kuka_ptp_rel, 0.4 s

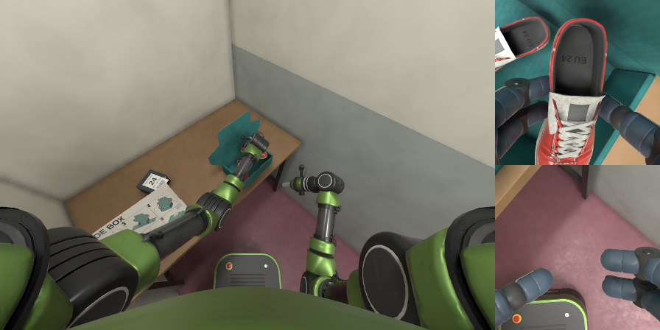R joints 14 -11 121 44 -96 76, 470 -229 144, 42 -2 -91, 1 -100 2, 35, tips 0 -27 129, 12 25 131, -12 25 131. L joints -28 30 63 -29 -46 -162, 707 -26 123, 27 19 -95, 94 -29 21, 32, tips 0 21 144, 12 -27 146, -12 -29 146. Torso joints 700. Base. Head 0 57. Camera 104 -2 892, 54 0 -84, 0 -100 0

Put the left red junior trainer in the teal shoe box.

R: GRIP(35.8)
L: PTP_REL {A1 0.03, A2 1.97, A3 -11.84, A4 -6.40, A5 8.32, A6 8.32}
L: GRIP(16.8)
